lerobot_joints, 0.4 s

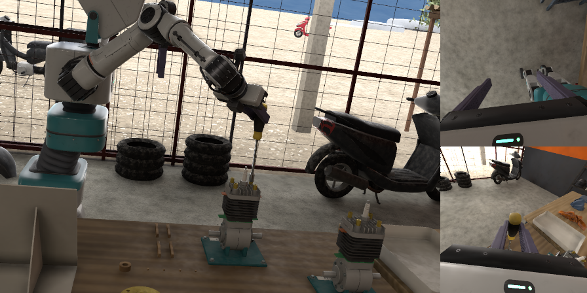R joints 136 18 126 72 -96 -95 -117, 561 -439 409, 61 62 -49, 72 -69 2, 29. L joints -8 127 40 111 -45 99 -139, 323 299 416, 0 0 -100, 0 -100 0, 128. Torso joints 395. Base. Camera 190 -1718 638, 20 95 -24, 98 -17 14
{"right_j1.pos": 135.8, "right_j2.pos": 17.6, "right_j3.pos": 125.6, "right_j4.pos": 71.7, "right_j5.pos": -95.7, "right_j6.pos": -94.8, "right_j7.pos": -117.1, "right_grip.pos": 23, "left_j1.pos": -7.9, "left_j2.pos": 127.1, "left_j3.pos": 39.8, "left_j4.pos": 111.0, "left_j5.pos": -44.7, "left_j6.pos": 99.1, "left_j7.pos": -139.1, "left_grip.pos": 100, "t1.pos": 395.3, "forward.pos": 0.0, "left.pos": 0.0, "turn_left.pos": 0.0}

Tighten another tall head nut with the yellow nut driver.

{"right_j1.pos": 134.0, "right_j2.pos": 19.5, "right_j3.pos": 126.4, "right_j4.pos": 67.6, "right_j5.pos": -96.3, "right_j6.pos": -96.7, "right_j7.pos": -116.0, "right_grip.pos": 15, "left_j1.pos": -7.9, "left_j2.pos": 127.2, "left_j3.pos": 39.8, "left_j4.pos": 110.9, "left_j5.pos": -44.7, "left_j6.pos": 99.1, "left_j7.pos": -139.1, "left_grip.pos": 100, "t1.pos": 395.2, "forward.pos": 0.2, "left.pos": 0.0, "turn_left.pos": 0.0}
